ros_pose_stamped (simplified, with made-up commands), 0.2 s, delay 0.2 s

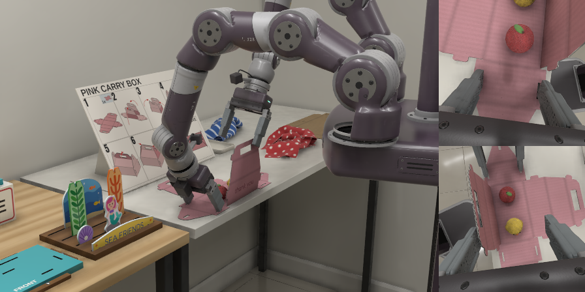R 396 -156 147, 20 41 -89, 96 -28 8, 92. L 442 -2 19, -15 -56 -81, -96 26 0, 80. Base. Camera -20 1342 561, 29 -92 -27, -95 -30 0
right_pose: {position: {x: 0.3956, y: -0.1556, z: 0.1465}, orientation: {x: -0.770, y: -0.592, z: -0.210, w: 0.107}}
right_gripper: {position: 0.0921}
left_pose: {position: {x: 0.4425, y: -0.0018, z: 0.0194}, orientation: {x: 0.577, y: -0.757, z: 0.186, w: 0.244}}
left_gripper: {position: 0.0799}
base: {forward: 0.0000, left: 0.0000, turn_left: 0.000}

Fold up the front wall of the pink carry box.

right_pose: {position: {x: 0.3447, y: -0.1890, z: 0.1208}, orientation: {x: -0.778, y: -0.562, z: -0.248, w: 0.129}}
right_gripper: {position: 0.0920}
left_pose: {position: {x: 0.4405, y: -0.0029, z: 0.0120}, orientation: {x: 0.573, y: -0.762, z: 0.181, w: 0.243}}
left_gripper: {position: 0.0800}
